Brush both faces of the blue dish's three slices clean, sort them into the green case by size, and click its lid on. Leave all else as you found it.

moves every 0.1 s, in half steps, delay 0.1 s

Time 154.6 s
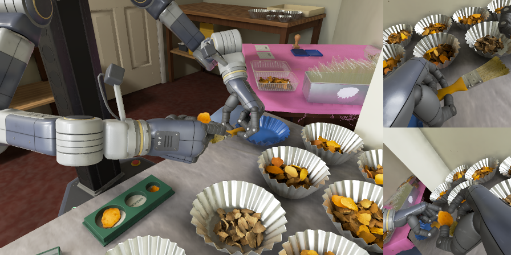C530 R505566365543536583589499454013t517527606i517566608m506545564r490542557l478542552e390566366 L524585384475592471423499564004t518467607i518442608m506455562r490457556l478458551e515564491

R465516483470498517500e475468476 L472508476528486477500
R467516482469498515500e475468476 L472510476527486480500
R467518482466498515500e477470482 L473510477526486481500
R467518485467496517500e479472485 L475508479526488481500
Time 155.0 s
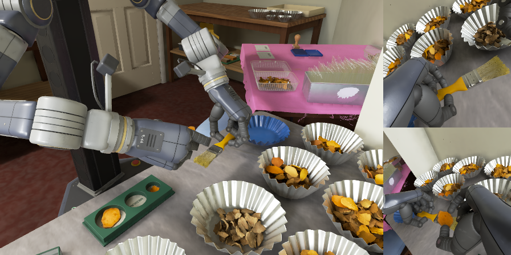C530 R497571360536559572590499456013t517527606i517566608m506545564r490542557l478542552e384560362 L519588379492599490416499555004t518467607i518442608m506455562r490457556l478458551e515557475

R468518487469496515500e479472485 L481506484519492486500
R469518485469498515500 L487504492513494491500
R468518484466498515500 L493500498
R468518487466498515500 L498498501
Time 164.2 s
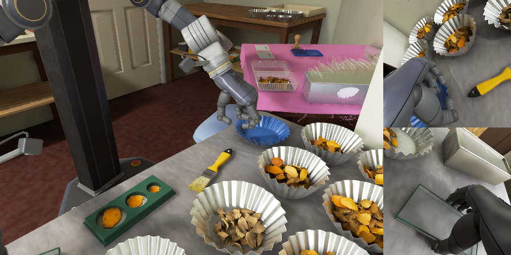C530 R432595302500600500545500411072t515504624i521592626m504590625r488590622l473588610e355547371 L528583393500600500415500553015t518474606i517431608m506457574r490460566l479461559e519555481

Ri500497500m500501500r499500500l500500499
Rt499500500i500497500r500501500
Ri500497500l499503498
Rt500517500i500494500m500496500r500498500l499505498
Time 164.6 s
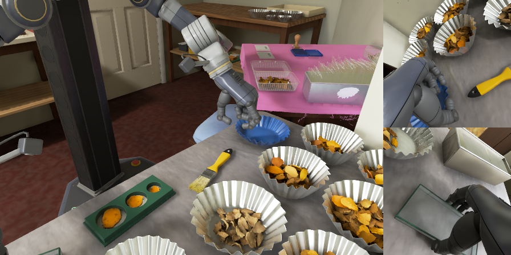C530 R432595302500600500545500411072t515503624i521590626m504591625r487590622l474583611e355547371 L528583393500600500415500553015t518474606i517431608m506457574r490460566l479461559e519555481

Rt502534496i500486500m500491499r500496500
Rt504546490i499478498m500487498r500494500
Rt503543490i499477498r500493500
Rt503544490i500474498m500485498l499502499
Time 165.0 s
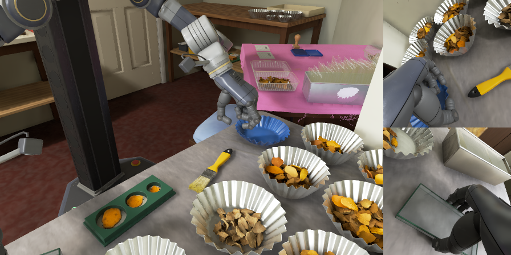C530 R432595302500600500545500411067t516508624i520590625m504590625r487590622l473584611e355547371 L528583393500600500415500553015t518474606i517431608m506457574r490460566l479461559e519555481

Rt502543490l499502499
Rm501485498r501493500l499502499
Rt501543489l499503498
hold
R498494501
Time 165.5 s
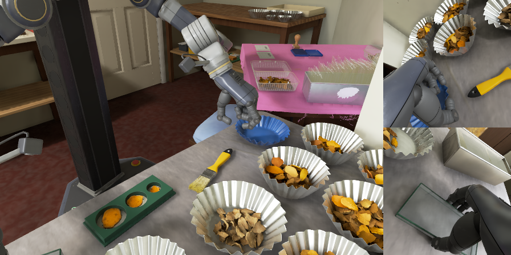C530 R432595302500600500545500411067t517508625i521590625m504590625r488589622l473582611e355547371 L528583393500600500415500553015t518474606i517431608m506457574r490460566l479461559e519555481

R498490501
R500482503
R500476503
R500470503
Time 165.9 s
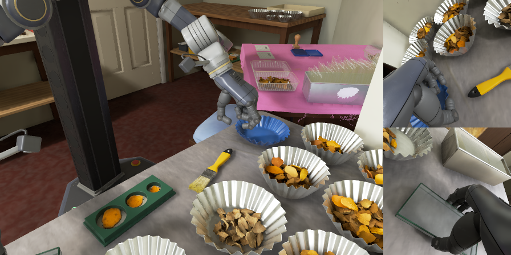C530 R432592302500600500545500411067t517508624i521590625m504590625r488589622l473582611e355545370 L528583393500600500415500553015t518474606i517431608m506457574r490460566l479461559e519555481

R501464504
R505460506
R508460511500498500500
R525446527500492500500e500472483
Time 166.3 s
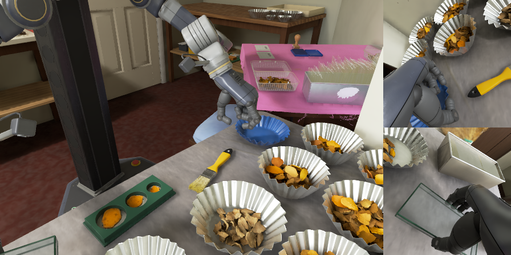C530 R433586303500600500545500411067t517508624i521590625m504590625r488589622l473582611e355542369 L528583393500600500415500553015t518474606i517431608m506457574r490460566l479461559e519555481

R541434542500488500500e505464476
R556438558500484500500t500543489l499503498e515472474
R564450567500482500500e520478473
R569470573500480500500e529486471
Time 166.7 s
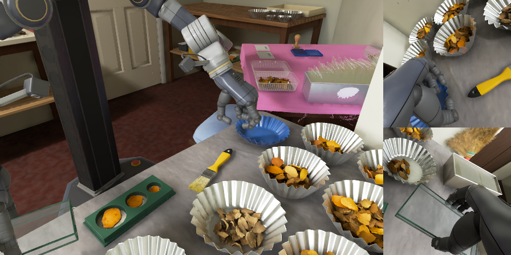C530 R442573313500600500554500416067t516508624i521590625m504590625r488589622l473582611e357536364 L528583393500600500415500553015t518474606i517431608m506457574r490460566l479461559e519555481

R573488575500478500500e534496472
R574508577500478500500e540506473
R570524575500480500500e542516476
R561542567500482500500e541526485
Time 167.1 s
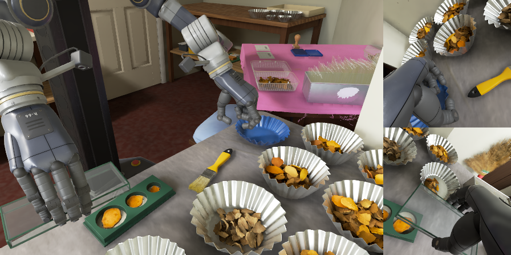C530 R458572329500600500567500426067t516508624i521590626m504590625r488589622l473582611e365537358 L528583393500600500415500553015t518474606i517431608m506457574r490460566l479461559e519555481

R553552555502484499500e536530491
R538546542502488499500
R522532526499494498500
R509514513499498498500
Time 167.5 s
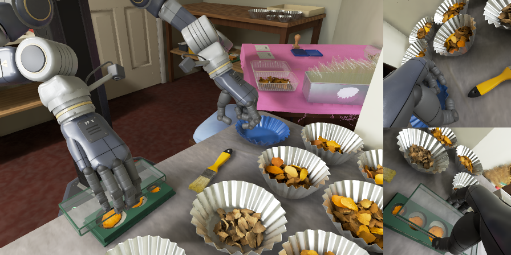C530 R469583340500600500574500433067t516508624i521590626m504590625r488589622l473582611e371542357 L528583393500600500415500553015t518474606i517431608m506457574r490460566l479461559e519555481

hold
hold
R504508509501498502500
R509518518
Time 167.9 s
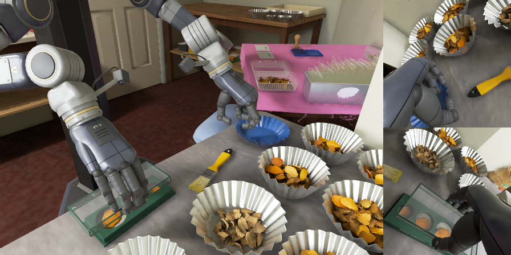C530 R470584341500600500574500433067t516508624i521590626m504590625r488589622l473582611e372543357 L528583393500600500415500553015t518474606i517431608m506457574r490460566l479461559e519555481

R508528521503498500500
R506532518
R503530510
R502524506
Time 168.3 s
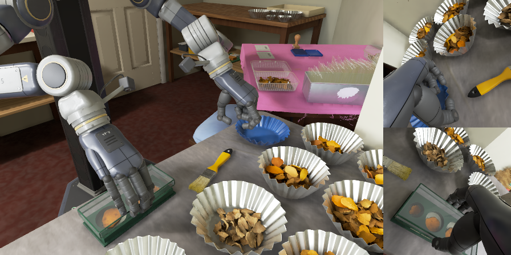C530 R471590344500600502575502434067t516508624i521590626m504590625r488589622l473582611e373547359 L528583393500600500415500553015t518474606i517431608m506457574r490460566l479461559e519555481

R500518503e501502502
R497518502
R498520501
Rt503544489i499476498m500486498r500494500l499503498
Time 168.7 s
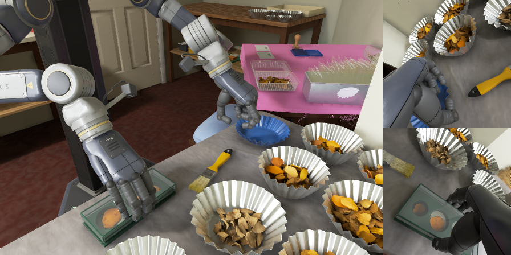C530 R472593345500600502575501434067t515508624i521589626m504590625r488590622l473582611e373547359 L528583393500600500415500553015t518474606i517431608m506457574r490460566l479461559e519555481

R497516502500498500500
hold
hold
R497508502
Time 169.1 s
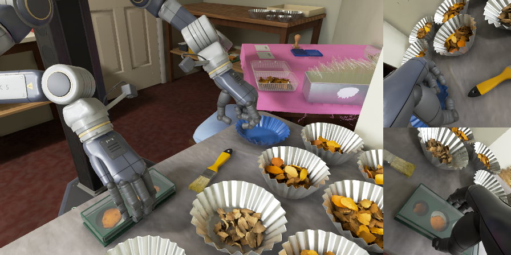C530 R472593345499600503576503435067t516508624i520590625m504590625r487590622l473582611e373547358 L528583393500600500415500553015t518474606i517431608m506457574r490460566l479461559e519555481

R497502502
R497496502
R497492502
R497490502
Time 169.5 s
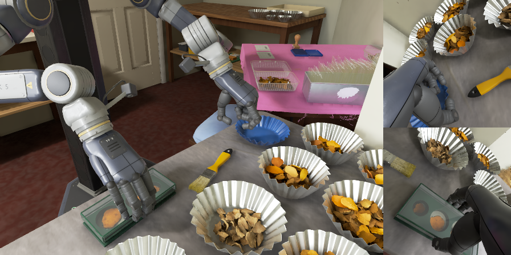C530 R471592345499600503576503435067t516508624i520590625m504590625r487590622l473582611e373547358 L528583393500600501415500553015t518474606i517431608m506457574r490460566l479461559e519555481

hold
R500496503
hold
hold
